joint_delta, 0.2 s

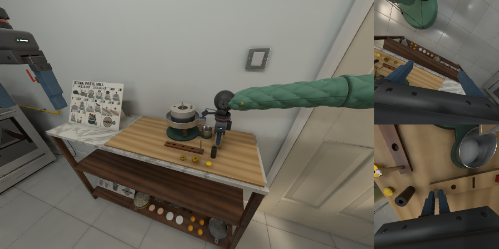R joints 113 42 -111 119 -77 78 -3, 657 -119 56, -1 0 -100, 97 -25 -1, 10. L joints 156 74 -108 135 136 -110 66, 376 346 354, 0 0 -100, 0 100 0, 110. Torso joints 443. Camera 149 8 447, 86 5 -51, 6 -100 0

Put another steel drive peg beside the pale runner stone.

R512497515491520517495490
